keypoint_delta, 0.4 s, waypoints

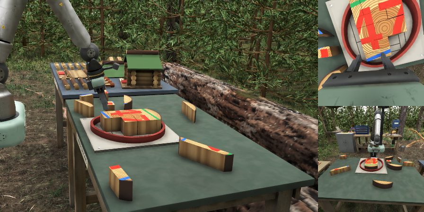R -208 390 1345, 27 96 5, 17 1 -98, 60. Base. Camera 497, 1 28 96, 100 -4 0

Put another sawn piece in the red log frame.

R509497574515505466440505482
